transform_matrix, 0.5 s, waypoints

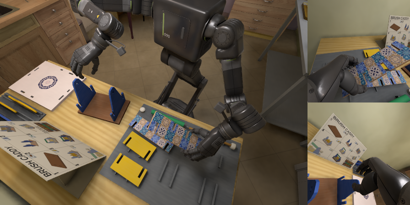R 491 -142 280, 22 -26 -94, 96 -8 25, 36, tips 15 22 124, 21 72 125, 4 72 126, -13 73 121, -27 75 109. L 401 343 162, 5 -65 -76, -95 -27 17, 68, tips 15 -8 125, 21 -91 125, 4 -91 125, -13 -91 122, -27 -90 109. Base. Camera 637 382 720, -42 -39 -82, -67 74 -1
right matrix: 0.145 0.964 0.225 0.491 0.961 -0.083 -0.262 -0.142 -0.234 0.254 -0.939 0.280; gripper: 0.036; thumb: 0.015 0.022 0.124; index: 0.021 0.072 0.125; middle: 0.004 0.072 0.126; ring: -0.013 0.073 0.121; little: -0.027 0.075 0.109
left matrix: 0.317 -0.947 0.054 0.401 -0.709 -0.275 -0.650 0.343 0.631 0.167 -0.758 0.162; gripper: 0.068; thumb: 0.015 -0.008 0.125; index: 0.021 -0.091 0.125; middle: 0.004 -0.091 0.125; ring: -0.013 -0.091 0.122; little: -0.027 -0.090 0.109
base: 0.000 0.000 0.000

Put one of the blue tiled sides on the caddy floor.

right matrix: -0.167 0.920 0.355 0.465 0.912 0.281 -0.298 -0.098 -0.374 0.274 -0.886 0.300; thumb: 0.015 0.021 0.124
left matrix: 0.397 -0.917 0.020 0.438 -0.490 -0.230 -0.841 0.256 0.776 0.324 -0.541 0.192; gripper: 0.054; thumb: 0.015 -0.054 0.113; index: 0.020 -0.065 0.123; middle: 0.005 -0.075 0.124; ring: -0.011 -0.083 0.122; little: -0.028 -0.089 0.110
